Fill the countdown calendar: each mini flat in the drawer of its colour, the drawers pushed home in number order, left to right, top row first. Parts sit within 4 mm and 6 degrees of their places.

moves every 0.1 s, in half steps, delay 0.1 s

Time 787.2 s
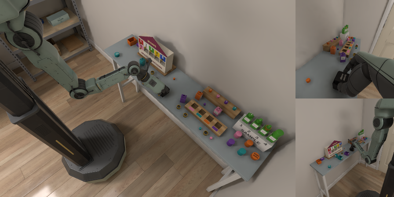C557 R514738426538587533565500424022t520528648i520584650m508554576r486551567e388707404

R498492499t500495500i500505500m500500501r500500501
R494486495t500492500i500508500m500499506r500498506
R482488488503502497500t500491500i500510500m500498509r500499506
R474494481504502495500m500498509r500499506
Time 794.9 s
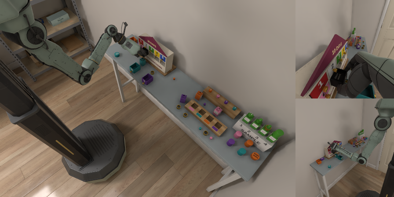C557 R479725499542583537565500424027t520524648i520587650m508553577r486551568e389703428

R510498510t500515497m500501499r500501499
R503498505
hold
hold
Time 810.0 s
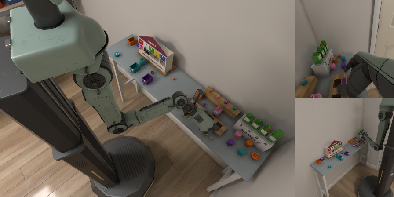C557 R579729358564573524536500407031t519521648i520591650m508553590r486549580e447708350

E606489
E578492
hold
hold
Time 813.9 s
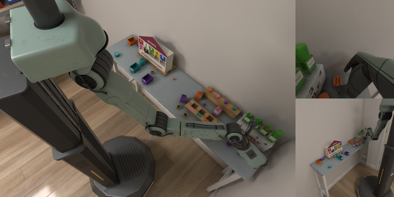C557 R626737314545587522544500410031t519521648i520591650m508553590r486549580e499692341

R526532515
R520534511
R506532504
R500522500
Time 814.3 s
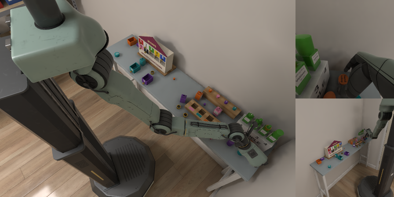C557 R630744316545587522544500410031t519521648i520591650m508553590r486549580e503689341

R499512498
R500506500
hold
hold
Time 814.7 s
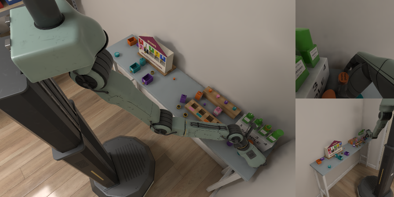C557 R630746316545587522544500410031t519521648i520591650m508553590r486549580e503689341

hold
Rt500503500i500496500
Rt500504500i500495500
Rt500504500i500495500
Rt500504500i500495500
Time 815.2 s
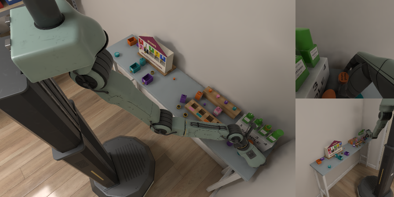C557 R630746316545587522544500410026t520525648i520587650m508553590r486549580e503689341

Rt500503500i500495500
Rt500503500i500495500
Rt500504500i501495500
Rt500501500i500498500
Rt500504499i500495499m500499499r500500499
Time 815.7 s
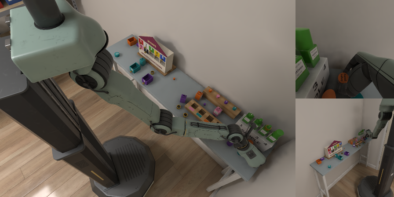C557 R630746316545587522544500410021t520527649i520582650m508553590r486549580e503689341

Rt501508499i501491498m500499496r500500496
R500494500t500510498i501490497
R500482500t501511498i502489497m500500496r500500496
R492464506m500500496r500500497
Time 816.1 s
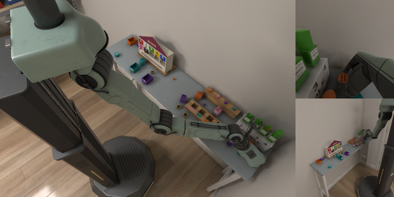C557 R630745316545587522544500410019t520528649i520581650m508552586r486549576e503689341

R481446515500502500500t501511498m500500496r500500497
R464442536500506500500i501490498m500500496r500501497
R445456564500510500500
R434472582500510500500m500500496r500501497
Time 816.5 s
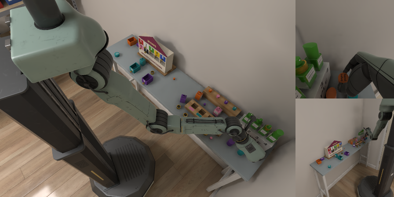C557 R625735321546586520541500409019t520528649i520581650m508552581r486549572e498693343

R434484591499508503500
R434490593499506503500m500500497r500501497
R436490592501506502500m500501498r500501497
R436490592501506502500
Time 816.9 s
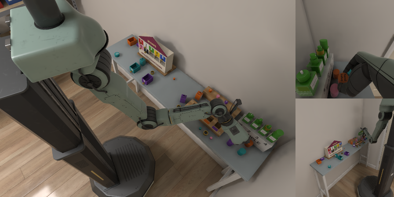C557 R610731340547587517535499406019t520528649i520581650m508552577r486550569e486699352

R437490594500506500500
R437490594500504500500
R437486594501504502500
R437486594501504502500
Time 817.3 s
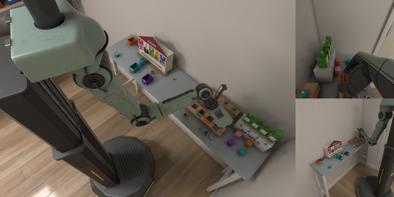C557 R596728360548587515531499405020t520528649i520581650m508553576r486551567e476703358

R437486594
R440486595501502502500
R440486595
R441486592500502500500
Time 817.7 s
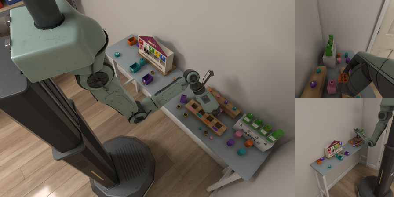C557 R583724381548587514529499404020t520528649i520581650m508553576r486551567e471704363

R444486589
R452488579503502501500
R461490564
R470492546
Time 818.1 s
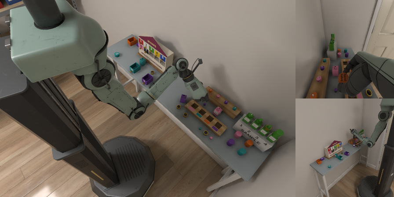C557 R571722398549586513527500404020t520528649i520581650m508553576r486551567e468704368

R483494530
R492498517
R496500506500500500500
hold
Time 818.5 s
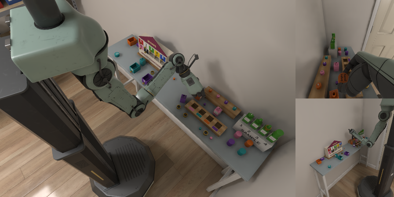C557 R567721404548587513527500404020t520528649i520581650m508553576r486551567e468703371

hold
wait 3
B500500497
B500500491
B500500483
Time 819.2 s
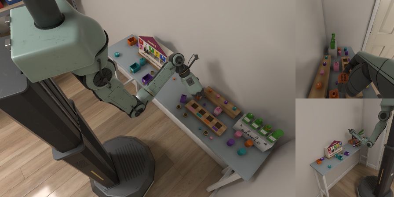C557 R567721404548587513527500404020t520528649i520581650m508553576r486551567e468703371

B500500477
B500500470
R502500499 B500500464
B500500459
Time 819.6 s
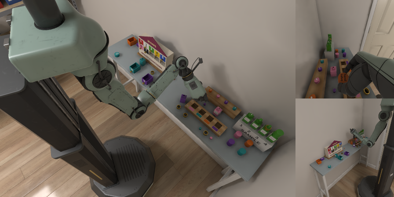C557 R571721394549587510520500402020t520528649i520581650m508553576r486551567e470703368

R501500497 B500500454
B500500449
B500500444
B500500441
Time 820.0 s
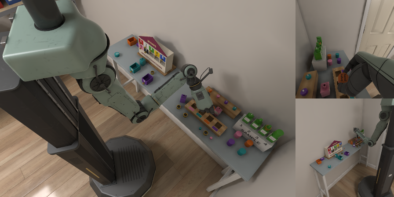C557 R577721373550587503506500400020t520528649i520581650m508553576r486551567e473703362

B500500438
B500500436
B500500434
B500500432
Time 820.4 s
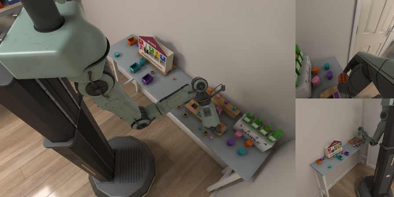C557 R580721344550587494487500401020t520528649i520581650m508553576r486551567e476703352

R498498499 B500500431
B500500432
B500500433
R500500500 B500500434
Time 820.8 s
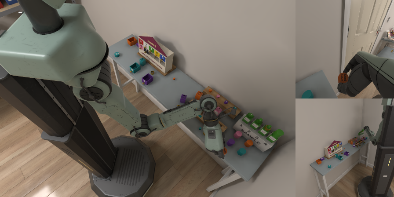C557 R577721312547587484467500406020t520528649i520581650m508553576r486551567e477703342

B500500437
B500500440
B500500443
B500500447
